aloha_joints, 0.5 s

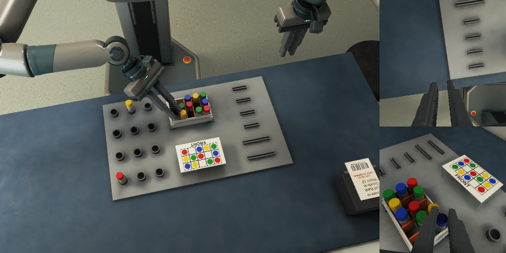R joints 89 20 -95 118 -130 56 58, 579 130 886, 42 58 -70, 80 -60 -2, 19. L joints 131 76 -111 113 106 -104 45, 461 479 1012, -1 0 -100, 14 -99 0, 17. Torso joints 592. Base. Camera 1053 152 1791, -42 2 -91, 6 100 0
[2.283, 1.325, -1.937, 1.966, 1.855, -1.808, 0.787, 0.13, 1.548, 0.353, -1.654, 2.064, -2.277, 0.976, 1.015, 0.15, 0.592, 0.000, 0.000, 0.000]

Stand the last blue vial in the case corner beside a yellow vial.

[2.287, 1.323, -1.936, 1.963, 1.858, -1.812, 0.787, 0.13, 1.558, 0.353, -1.660, 2.065, -2.272, 0.972, 1.019, 0.23, 0.590, 0.000, 0.000, 0.000]
